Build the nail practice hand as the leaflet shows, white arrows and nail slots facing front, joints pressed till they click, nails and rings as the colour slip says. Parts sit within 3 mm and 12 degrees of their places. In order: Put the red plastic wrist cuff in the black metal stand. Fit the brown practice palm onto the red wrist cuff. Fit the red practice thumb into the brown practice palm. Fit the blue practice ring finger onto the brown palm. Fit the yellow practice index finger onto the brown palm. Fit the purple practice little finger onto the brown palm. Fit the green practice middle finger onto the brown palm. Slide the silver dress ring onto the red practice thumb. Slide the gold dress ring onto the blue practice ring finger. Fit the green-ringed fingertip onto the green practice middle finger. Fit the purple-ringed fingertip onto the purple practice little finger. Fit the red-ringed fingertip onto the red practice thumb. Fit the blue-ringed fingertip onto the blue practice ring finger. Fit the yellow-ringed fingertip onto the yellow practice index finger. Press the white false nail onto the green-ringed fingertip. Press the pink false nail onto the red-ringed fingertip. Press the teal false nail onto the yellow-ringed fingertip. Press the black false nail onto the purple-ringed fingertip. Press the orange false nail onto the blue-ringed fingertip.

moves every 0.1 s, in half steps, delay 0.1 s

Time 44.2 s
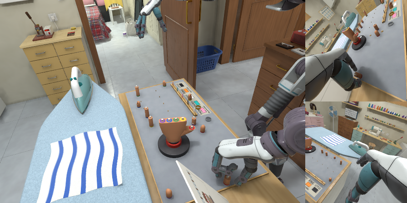C537 R495576510512597477410500456119t521486652i530630654m506630655e595549610 L542633327488598483588503453018t521469653i523415654m509445592e667534281

Lt500497500i500501500
Lt500494500i500504500
Lt500494500
Lt500495500i500504500
Lt500496500i501504500
Lt500496500i501504500
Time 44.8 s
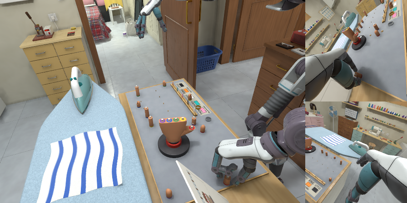C537 R495577511512597477410500456119t521486652i530630654m506630655e595549610 L542633327488598483588503453009t522462653i523419655m509445592e667534281

Lt500495500i501504500
Lt500495500i500504501
Lt500499500i499500500
Lt501491497i501508497m500501499
Lt502483494i503517494m500501496
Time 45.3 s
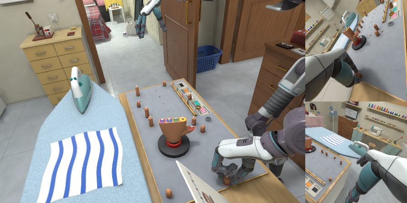C537 R495576511511597477410500456119t521486652i530630654m506630655e595549610 L542633327488598483588503453004t522459654i523422655m509445592e668534281

Lt502478492i504522492
L500498500m500500496
L500486500t502479492i504522492m500500496
L500470503i503522492m500500496
L496452508500502500500m500500496
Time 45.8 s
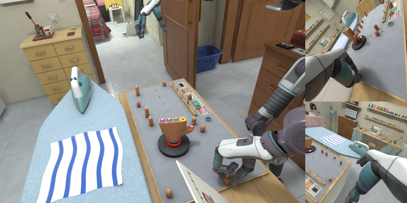C537 R495577510512597477410500456119t521486652i530630654m506630655e595549610 L542631327488598483588503453001t522456653i525423655m509446586e669534281

L493444519500506500500
L480440542500514500500m500500496
L470442564500522500500
L463446578500528500500e443474503
L460448580500530500500m500499498
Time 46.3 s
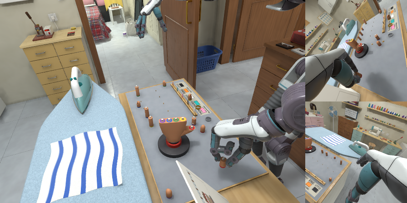C537 R496576511511597477410500456119t521486652i530630654m506630655e595549610 L538617337485598485582503443001t522456652i524424654m509446581e663530282

L460446580500530500500
L463450580502528499500
L461450579502528499500
L463456578502528499500e427472516
L465480571500526500500e429480518
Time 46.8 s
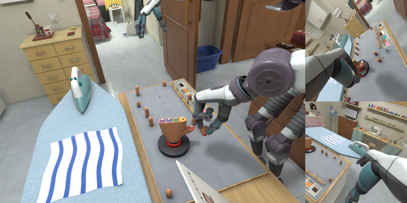C537 R496576510512597477410500456119t521486652i530630654m506630655e595549610 L528604358482598489564503424001t522456652i524424654m509445579e645524285

Re501496502 L474508556500520500500e440494516
L484532531502512499500e465506508
L493532511
L503528497501500502500
hold
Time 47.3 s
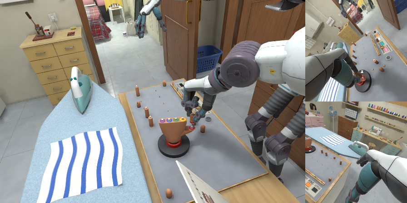C537 R495577511512597477410500456119t521486652i530630654m506630655e595548610 L524608367482598491555503416001t522456652i524424654m509445579e636524287

L500498500
hold
hold
hold
L499500498503504500500
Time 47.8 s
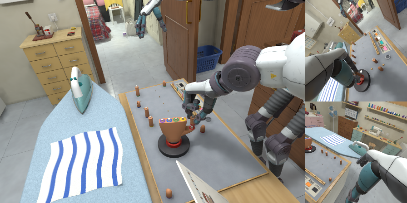C537 R495577511512597477410500456119t521486652i530630654m506630655e595548610 L524608367481598491555503416001t522456652i524424654m509445579e636524287

L497502497504508502500
L496502495504510502500
L496504495504510502500
L497506497503506500500
L499512498
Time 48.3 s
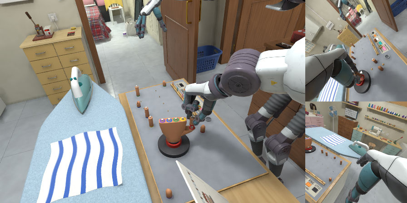C537 R495577511511597477410500456119t521486652i530630654m506630655e595548610 L523609367479598496549507413001t522456652i524424654m509445579e637526287

L500514500
L500514500
hold
hold
L500500500
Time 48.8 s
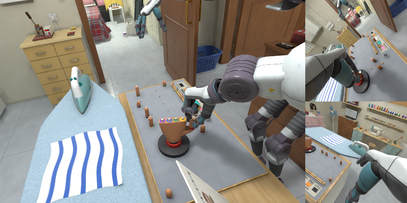C537 R495577511512597477410500456119t521486652i530630654m506630655e595548610 L523612367479598496549507413001t522456652i524424654m509445579e636527287

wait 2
L500504500
L500508500500502500500
L500512500
L500512500
hold
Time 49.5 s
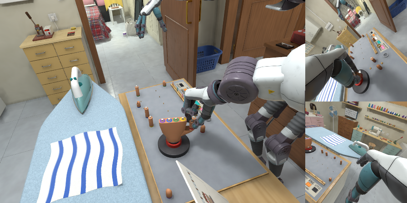C537 R496576511511597477410500456119t521486652i530630654m506630655e595548610 L523613367479598496548507413001t521456652i524424654m509445579e636528287

hold
L500502500
L500496500
L500496500
L500496500t502485495i503517494
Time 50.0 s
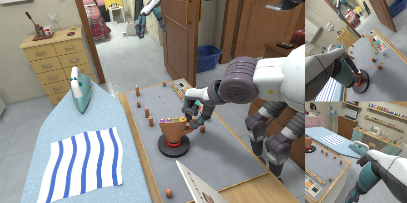C537 R495577510512597477410500456119t521486652i530630654m506630655e595548610 L523612367479598496548507412001t521456652i524424654m509445579e636528287

Lt500495499i501506499
L500496500t499500500i500499500
Lt500501500
hold
Li500500499
Lt500502500i499498500
Lt500509500i499493500m500501504
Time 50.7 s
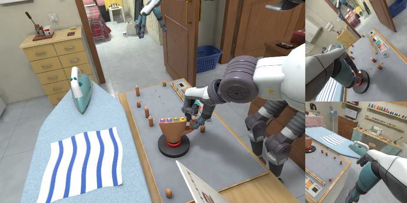C537 R495577511512597477410500456119t521486652i530630654m506630655e595548610 L523612367479598496548507412005t521459653i523421654m509445579e636528287

Lt500512500i499491500m500500507
Lt500508500i499495500m500500507
Li500499500m499500508
Lm499500507
Lm500500503
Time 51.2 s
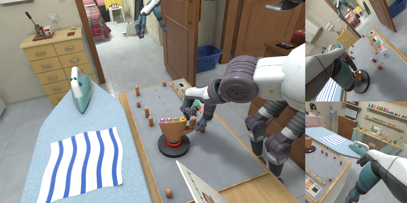C537 R495577511512597477410500456119t521486652i530630654m506630655e595548610 L523612367479598496548507412019t521469653i523414654m508446590e636528287

Lm500500502
Lm500500502
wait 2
L500478500e504486499
L497454503e503478500
L484432516500498500500e491470505
L468434534502498496500e460472515
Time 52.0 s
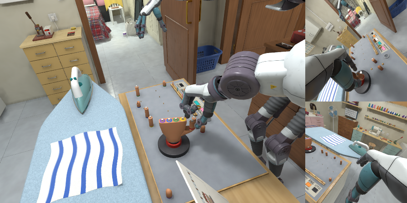C537 R495576510512597477410500456119t521486652i530630654m506630655e595548610 L523606367479598496548507413019t521469653i523414654m508446593e636525287

L442456556502496493500e425470529
L425494573504494489500e395484543
L415512579504492489500e386486553
L420532579504492489500e387500558
L423540577504492492500e396504560
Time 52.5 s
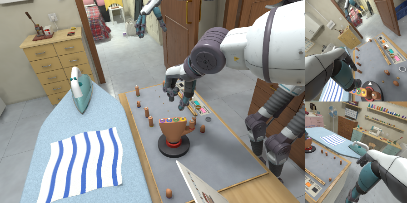C537 R495577511512597477410500456119t521486652i530630654m506630655e595549610 L507601383487599498553505415019t521469653i523414654m508446593e612520298

L425544575504492492500e402512563
L424544574505492493500e407516567
L426554574505494491500e410532570
L425554570505494493500e418532571
L431554565503494495500
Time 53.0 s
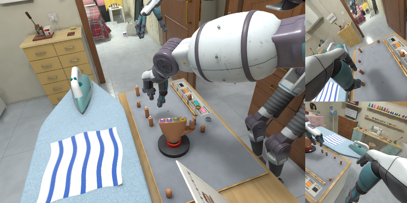C537 R495577511512597477410500456119t521486652i530630654m506630655e595548610 L488612403496600501558503419019t521469653i523414654m508446593e588526316

L456554541503494497500
L483550520
L496530501
L500512500
hold
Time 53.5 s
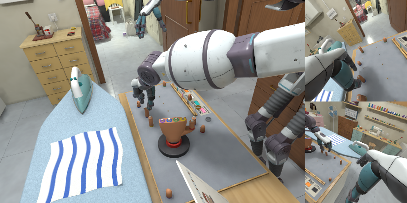C537 R495576510512597477410500456119t521486652i530630654m506630655e595548610 L481622411499600503561503421019t521469653i523414654m508446593e582532323

hold
hold
hold
L500512497499502498500
L502524496
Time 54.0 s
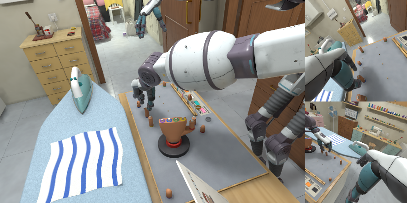C537 R495577511512597477410500456119t521486652i530630654m506630655e595548610 L481623411498600503561503420019t521469653i523414654m508446593e581532323

L500532497
L499528498t500499500e495506504
L500518500t500496500i500504500e495500504
Le498498501
Lt500496500i500504500
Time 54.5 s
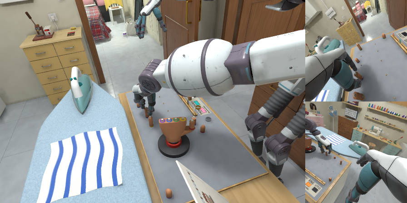C537 R495577511512597477410500456119t521486652i530630654m506630655e595548610 L481629410499600502560502420015t521467653i523416655m508446593e581535324

Lt500497500i500504500
Lt500497500i500504500
Lt500497500i500504500
Lt500497500i500504500
Lt500497500i501504500
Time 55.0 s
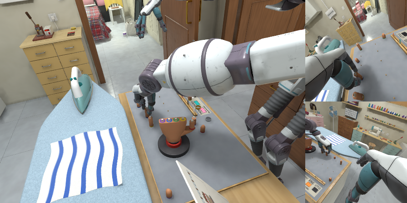C537 R495577511512597477410500456119t521486652i530630654m506630655e595548610 L481629410499600502560502420008t521462653i523422655m508446593e581535324

Lt500497500i501504500
Lt500497500i501504500
Lt500497499i500503499
Lt501489497i501512496m500500497
Lt502480493i503519492m500501496
